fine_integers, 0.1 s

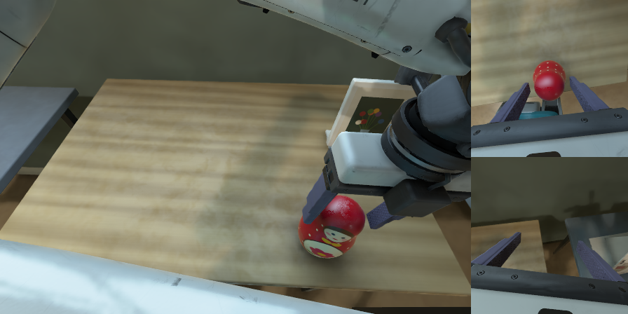R 673 -351 206, 60 -11 -79, -17 -99 1, 128. L 284 -130 127, 0 0 -100, 10 -100 0, 91. Base. Head 10 54. Camera 142 13 441, 58 10 -81, 17 -98 0
67323,-35133,20619,29050,-2479,9899,12800,28362,-13024,12659,-31364,-1507,-32,9107,0,0,0,1740,9414

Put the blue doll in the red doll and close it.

67322,-35131,20616,29050,-2479,9899,12800,28362,-13025,13459,-31366,-1503,-33,12800,0,4,-2,1753,9411
